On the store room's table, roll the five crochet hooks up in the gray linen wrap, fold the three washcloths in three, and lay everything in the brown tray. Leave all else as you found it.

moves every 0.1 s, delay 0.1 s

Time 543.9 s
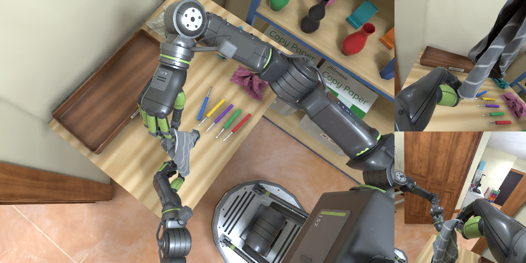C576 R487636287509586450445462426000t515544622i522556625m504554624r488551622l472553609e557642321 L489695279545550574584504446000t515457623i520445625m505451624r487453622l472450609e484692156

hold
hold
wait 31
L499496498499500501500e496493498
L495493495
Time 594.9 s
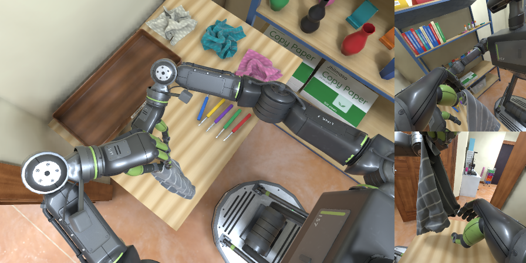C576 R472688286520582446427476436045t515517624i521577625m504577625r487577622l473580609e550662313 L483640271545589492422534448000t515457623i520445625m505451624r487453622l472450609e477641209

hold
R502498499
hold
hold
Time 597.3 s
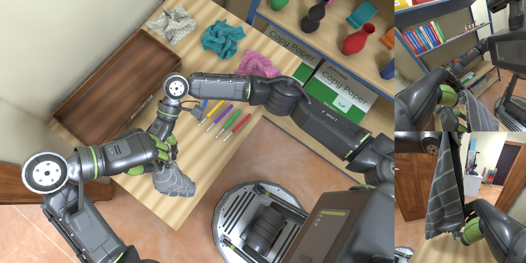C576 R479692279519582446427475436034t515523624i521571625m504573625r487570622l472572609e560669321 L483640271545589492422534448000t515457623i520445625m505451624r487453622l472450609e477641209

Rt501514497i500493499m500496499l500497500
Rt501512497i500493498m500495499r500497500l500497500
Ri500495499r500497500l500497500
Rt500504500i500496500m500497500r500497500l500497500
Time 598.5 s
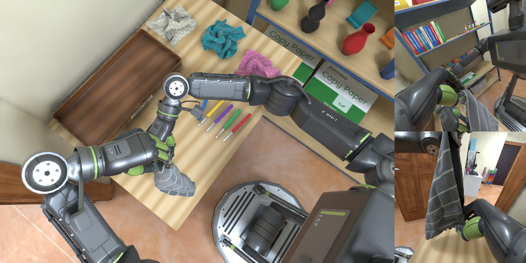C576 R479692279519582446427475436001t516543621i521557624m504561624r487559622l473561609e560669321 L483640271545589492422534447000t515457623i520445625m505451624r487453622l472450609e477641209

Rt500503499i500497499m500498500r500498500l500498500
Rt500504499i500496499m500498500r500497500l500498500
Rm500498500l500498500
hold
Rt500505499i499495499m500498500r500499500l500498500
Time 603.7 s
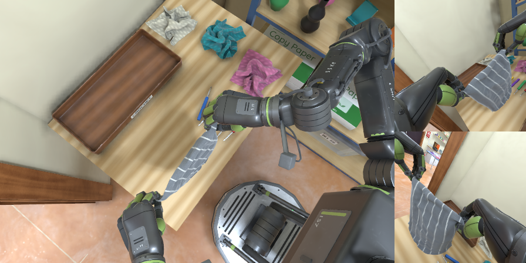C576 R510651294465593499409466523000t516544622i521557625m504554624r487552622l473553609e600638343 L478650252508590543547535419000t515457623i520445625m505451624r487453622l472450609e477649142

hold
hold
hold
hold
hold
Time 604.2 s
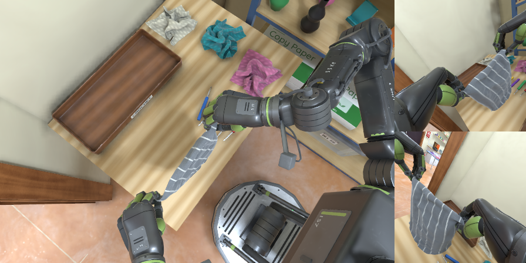C576 R510651294465593499409466523000t516544622i521557625m504554624r487552622l473553609e600638343 L478650252508590543547535419000t515457623i520445625m505451624r487453622l472450609e477649142

hold
R501501499 L501500499
R502509495499502500500 L502504497499500500500
R503517492499504500500 L503508494499501500500
R503521491498505499500 L503510493499501499500
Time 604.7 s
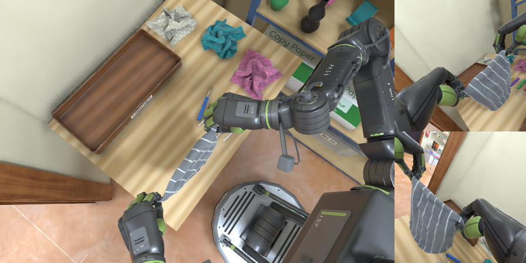C576 R511654293465594498409466526000t516544622i521557625m504554624r487552622l473553609e600639343 L479652251508590542546534418000t515457623i520445625m505451624r487453622l472450609e477649142

R503521491498505499500 L503510493499501499500
R503521492499504499500 L504510494499501500500
R503521493499504499500 L504511495499501500500
R504521493499504499500 L503511495499501499500
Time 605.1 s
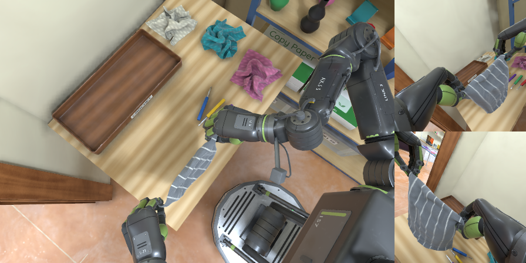C576 R512663289466594499411468532000t515544622i521557625m504554624r487552622l473553609e596642343 L480657248509591541545533417000t515457623i520445625m505451624r487453622l472450609e479650138

R504519494499503500500 L503511496499501499500
R503519495 L504511497499501500500
R503519496500501500500 L504511497
R504519496e498507500 L503511498
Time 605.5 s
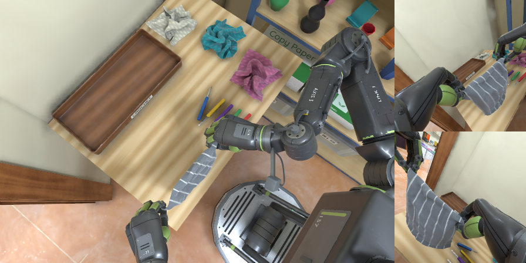C576 R513673287466594499412469536000t515544622i521557625m504554624r487552622l473553609e593648342 L481662247511591540544531416000t515457623i520445625m505451624r487453622l472450609e481652135

R504518497 L503511498
R504518497 L503511498
R503518498 L503512499
R503517498 L503512499
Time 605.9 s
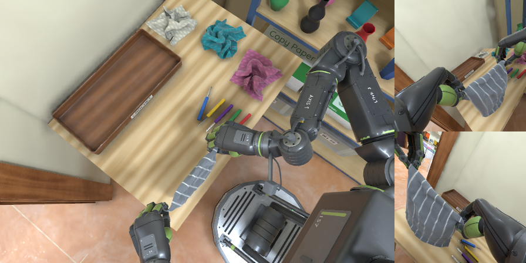C576 R514680286466594499412469536000t515544622i521557625m504554624r487552622l473553609e593650342 L481667246510591540544531416000t515457623i520445625m505451624r487453622l472450609e483653133

R503516498 L503512499
R503515498 L502512499
R502515499 L502513500
R500514501 L500513501
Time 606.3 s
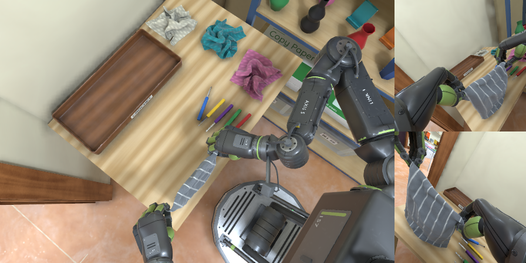C576 R514688285466594499412469536000t515544622i521557625m504554624r487552622l473553609e593657342 L482674246511591540545531416000t515457623i520445625m505451624r487453622l472450609e484655131

R499512502499500499500 L498513502
R497511504499501499500 L495513504499500500500
R495511505 L493513506498500499500
R493510506500502499500 L490513509
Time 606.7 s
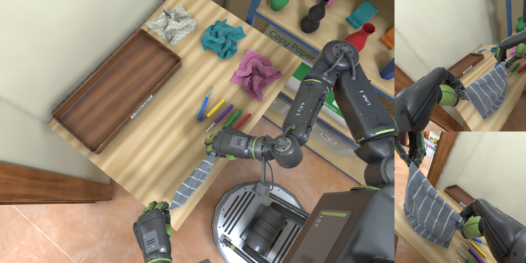C576 R513693286467594499412470537000t515544622i521557625m504554624r487552622l473553609e593659342 L480679247511592539545530416000t515457623i520445625m505451624r487453622l472450609e484656132

R492509507499502498500e497500499 L489514510499500499500
R491509507499502498500 L487514510498500500500e493503512
R490509507499502499500 L486513510498500500500
R490509508499502499500 L486513511499500499500
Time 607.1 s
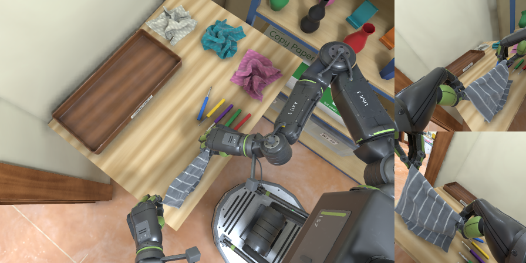C576 R509698289470595499412473540000t515544622i521557625m504554624r487552622l473553609e592660342 L474686251512592536545527415000t515457623i520445625m505451624r487453622l472450609e481658136

R490508508499502498500 L487514511499500499500
R491508507 L487513510498500500500
R491508507500502499500 L487513510498499500500
R492508507500502499500 L489512509
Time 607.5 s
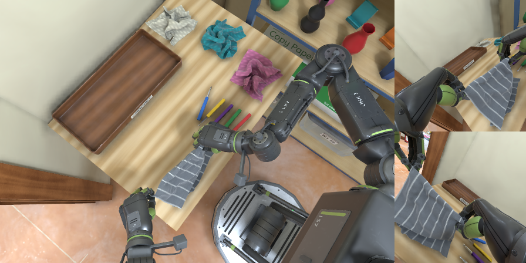C576 R504702293472596499413475543000t515544622i521557625m504554624r487552622l473553609e590663341 L467692256514593534545524414000t515457623i520445625m505451624r487453622l472450609e478662143

R493508506499502499500 L490512508499500500500
R493508506 L489511508499500500500
R493508506500501499500 L490511509499500499500
R493508506500501499500 L490512509
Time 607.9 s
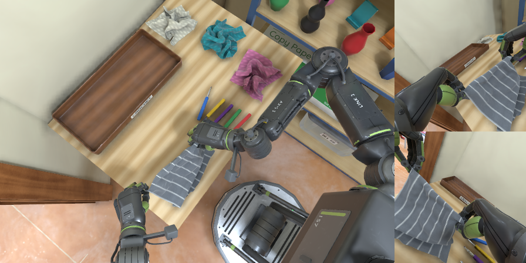C576 R501706295474596498413477545000t515544622i521557625m504554624r487552622l473553609e589664340 L463697259514593533545523414000t515457623i520445625m505451624r487453622l472450609e476663146

R493508506499502499500 L490512508499500500500
R493508507e496500498 L490512508
R493507506500501500500 L490511508499500500500
R492506506500501500500 L490511508
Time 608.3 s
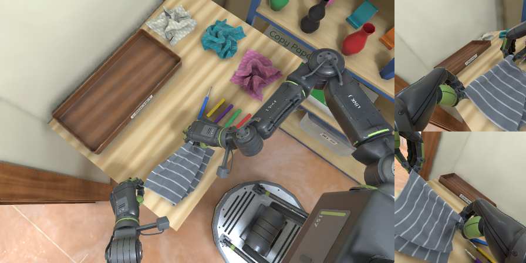C576 R497710298475597498414479547000t515544622i521557625m504554624r487552622l473553609e588665339 L458704264515594531546521414000t515457623i520445625m505451624r487453622l472450609e475666152

R493508506499502499500 L490511508499500500500
R493507506 L490511508
R493507506500501500500 L490510509499499500500
R493507506500501499500 L490510509
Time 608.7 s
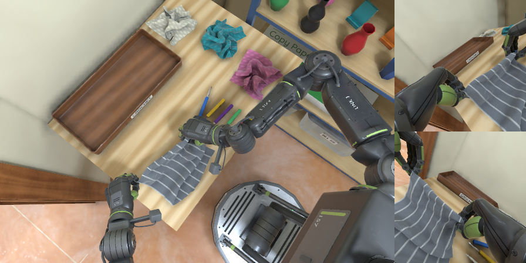C576 R493713300476597498415480548000t515544622i521557625m504554624r487552622l473553609e586667339 L453708267516594530546520413000t515457623i520445625m505451624r487453622l472450609e474668156

R493507506499501499500 L489510508499500500500
R493506506499502500500 L490510508
R493506506500502500500 L490510508
R493506506 L490510508500500499500
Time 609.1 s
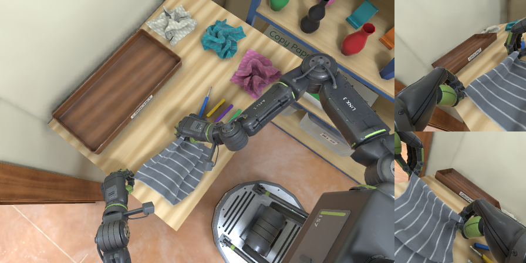C576 R489717303477597498416482551000t515544622i521557625m504554624r487552622l473553609e584668337 L448714271516594529546519413000t515457623i520445625m505451624r487453622l472450609e473671163

R493505505500501499500 L490509508499500499500
R496503504 L494505505
hold
hold
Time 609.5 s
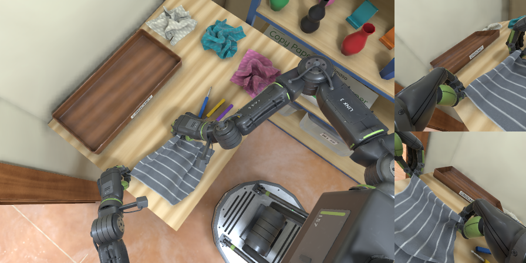C576 R487719305478598498416483551000t515544622i521557625m504554624r487552622l473553609e583669337 L445717273517595528546517413000t515457623i520445625m505451624r487453622l472450609e473672166

hold
hold
hold
L501499501
hold
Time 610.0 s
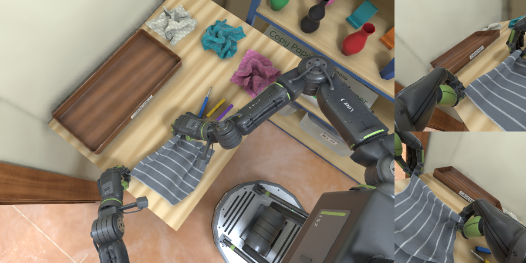C576 R487719305478598498416482551000t515544622i521557625m504554624r487552622l473553609e583669337 L445717273517595528546517413000t515457623i520445625m505451624r487453622l472450609e473672166

hold
R501499500 L501498500
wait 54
L501500500503500502500
L500501500506501503500
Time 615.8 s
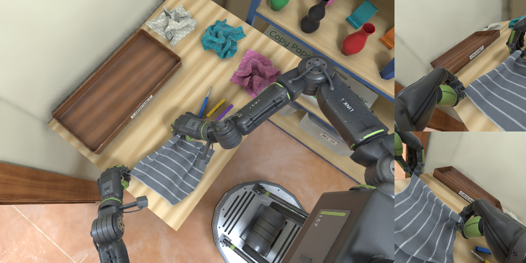C576 R487719305478598498416482551000t515544622i521557625m504554624r487552622l473553609e583669337 L445717273517595528546517413000t515457623i520445625m505451624r487453622l472450609e473672167

L500502499509501504500e503506492
L499503499511501505500
L500504500513502506500
L500504500514502507500
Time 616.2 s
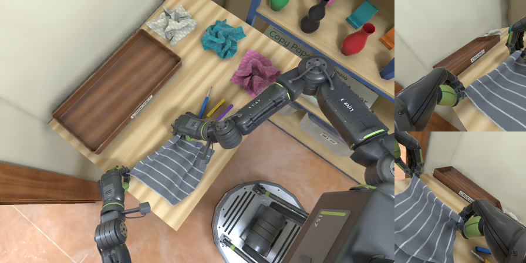C576 R487719305478598498416482551000t515544622i521557625m504554624r487552622l473553609e583669337 L444718274512591539544530415000t515457623i520445625m505451624r487453622l472450609e474675163

L500505500514502507500
L500505501515502507500
L500504501515501507500
L500505501514501507500
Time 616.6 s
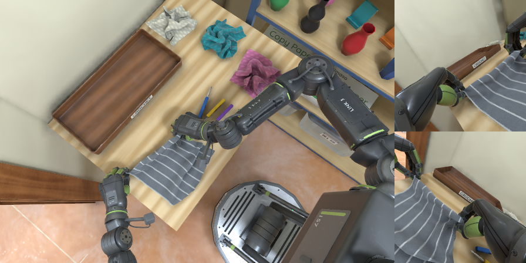C576 R487719305478598498416482551000t515544622i521557625m504554624r487552622l473553609e583669337 L443720275505582557537552423000t515457623i520445625m505451624r487453622l472450609e479684159

L499504500513502507500
L500504500512502506500
L500503500510501506500
L500503500508501505500
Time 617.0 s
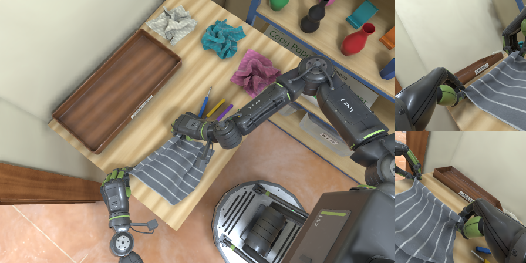C576 R487719305478598498416483551000t515544622i521557625m504554624r487552622l473553609e583669337 L442722275499568573530570435000t515457623i520445625m505451624r487453622l472450609e492704163

L500501500
L501499500502500501500
hold
L501499500
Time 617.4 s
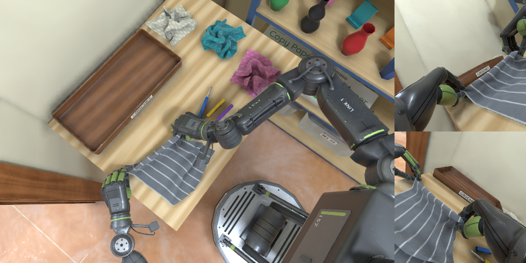C576 R487719305478598498416482551000t515544622i521557625m504554624r487552622l473553609e583669337 L442722275497564577527575439000t515457623i520445625m505451624r487453622l472450609e495708165

hold
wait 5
Lt501495498i500504498m500499500r500496500l500497500
Lt500503500i500500499m499494500r500492500l500493500
Lt500507501i500498500m499492501r500492500l501494499
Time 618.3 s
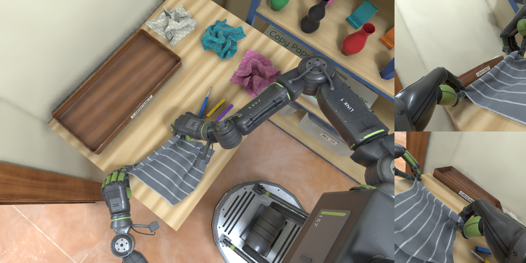C576 R487719305478598498416482551000t515544622i521557625m504554624r487552622l473553609e583669337 L441722275497564577527575439000t515457623i521445625m505451624r487452622l472450609e495708165

Lt500508501r500493500l500494500
Lt500506501l500495500
Lt500505500i500496500m500496500r500495500l499493501
Lt500503500
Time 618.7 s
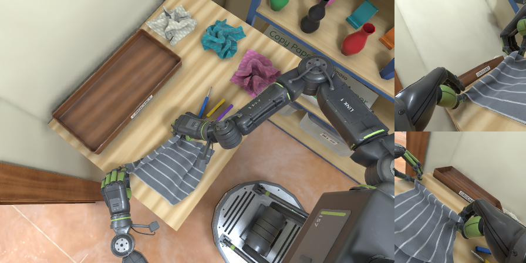C576 R487719305478598498416482551000t515544622i521557625m504554624r487552622l473553609e583669337 L441722275497564577527575439007t515464624i521443625m504443625r487443621l473441609e495708165

Ll500497500
hold
Lt500503500i500497500m500497500r500496500l500497500
Ll500497500
Lr500497500
